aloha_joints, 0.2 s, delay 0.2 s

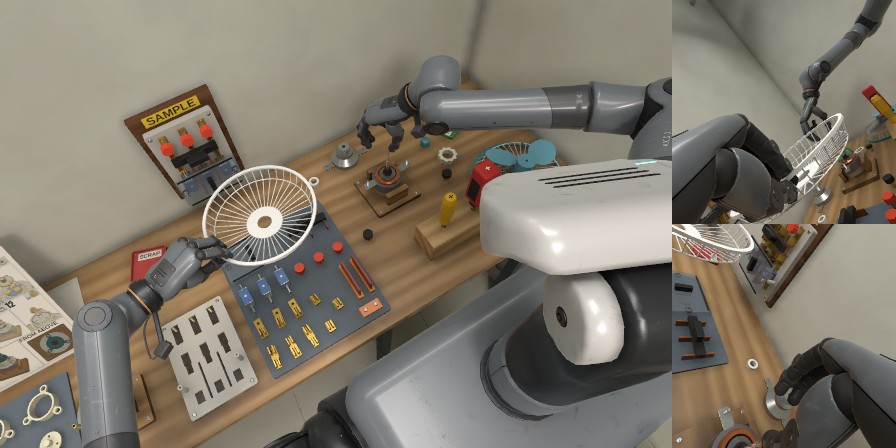R joints 43 76 -53 117 66 -46 19, 577 -205 197, 0 0 -100, 81 58 0, 36, tips 16 20 123, 26 73 124, 6 73 125, -13 40 66. L joints -3 55 4 112 127 -58 -69, 490 209 230, 24 -64 -73, -25 68 -69, 0, tips 17 -42 123, 24 -54 124, 6 -51 124, -14 -43 57. Torso joints 722. Base. Camera 58 140 928, 47 -18 -87, -50 -86 -9
[-0.057, 0.958, 0.061, 1.962, 2.219, -1.014, -1.204, 0.00, 0.017, -0.042, 0.123, 0.024, -0.054, 0.124, 0.006, -0.051, 0.124, -0.014, -0.043, 0.057, 0.747, 1.321, -0.928, 2.044, 1.160, -0.811, 0.338, 0.37, 0.016, 0.020, 0.123, 0.026, 0.073, 0.124, 0.006, 0.073, 0.125, -0.013, 0.040, 0.066, 0.722, 0.000, 0.000, 0.000]

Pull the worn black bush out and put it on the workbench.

[-0.058, 0.957, 0.065, 1.964, 2.222, -1.014, -1.204, 0.01, 0.027, -0.088, 0.091, 0.021, -0.022, 0.102, 0.006, -0.024, 0.103, -0.014, -0.043, 0.057, 0.666, 1.295, -0.974, 1.981, 1.096, -0.718, 0.311, 0.38, 0.016, 0.020, 0.123, 0.026, 0.073, 0.124, 0.006, 0.073, 0.125, -0.013, 0.040, 0.066, 0.721, 0.000, 0.000, 0.000]
